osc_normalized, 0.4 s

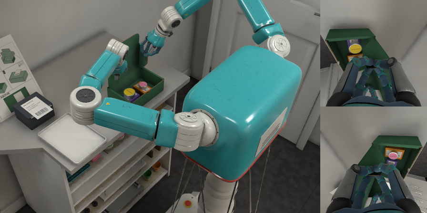R 529 -94 174, 39 29 -87, -66 75 -4, 3, tips 0 -7 119, 9 0 121, 0 9 122, -9 0 121. L 530 91 176, 39 -31 -87, 67 74 3, 3, tips 0 7 119, 9 0 120, 0 -9 121, -8 0 121. Base. Camera -356 917 1164, 44 -56 -70, -77 -64 3

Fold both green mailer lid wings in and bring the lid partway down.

[0.090, 0.122, 0.007, 0.347, 0.133, -0.736, 1.00, 0.000, -0.001, 0.007, -0.004, 0.006, 0.006, 0.000, -0.004, -0.013, 0.002, 0.006, -0.018, 0.082, -0.123, 0.007, -0.343, 0.159, 0.729, 1.00, 0.000, 0.009, 0.014, 0.000, 0.000, 0.000, 0.000, 0.007, -0.018, 0.005, -0.006, -0.012, 0.000, 0.000, 0.000]
